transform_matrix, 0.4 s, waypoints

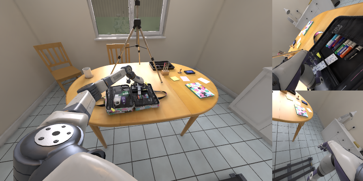R 476 -408 946, 0 0 -100, 100 0 0, 96, tips 15 -12 123, 21 106 124, 4 106 125, -13 107 122, -28 104 102. L 676 414 784, 14 11 -98, -60 80 0, 11, tips 18 -28 106, 18 -64 108, 6 -44 65, -10 -41 59, -21 -40 53. Base. Head 36 39. Camera 118 49 1302, 63 45 -63, 58 -81 0
right matrix: -0.001 1.000 0.001 0.476 1.000 0.001 0.000 -0.408 0.000 0.001 -1.000 0.946; gripper: 0.096; thumb: 0.015 -0.012 0.123; index: 0.021 0.106 0.124; middle: 0.004 0.106 0.125; ring: -0.013 0.107 0.122; little: -0.028 0.104 0.102
left matrix: -0.784 -0.604 0.144 0.676 -0.595 0.797 0.105 0.414 -0.179 -0.004 -0.984 0.784; gripper: 0.011; thumb: 0.018 -0.028 0.106; index: 0.018 -0.064 0.108; middle: 0.006 -0.044 0.065; ring: -0.010 -0.041 0.059; little: -0.021 -0.040 0.053
base: 0.000 0.000 0.000
head: 0.621 0.687

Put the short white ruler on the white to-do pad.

right matrix: -0.001 1.000 0.000 0.477 1.000 0.001 0.000 -0.408 0.000 0.000 -1.000 0.946
left matrix: -0.784 -0.604 0.143 0.684 -0.595 0.797 0.106 0.419 -0.178 -0.002 -0.984 0.788; gripper: 0.000; thumb: 0.017 -0.030 0.105; index: 0.019 -0.059 0.106; middle: 0.006 -0.045 0.065; ring: -0.010 -0.042 0.058
head: 0.619 0.687
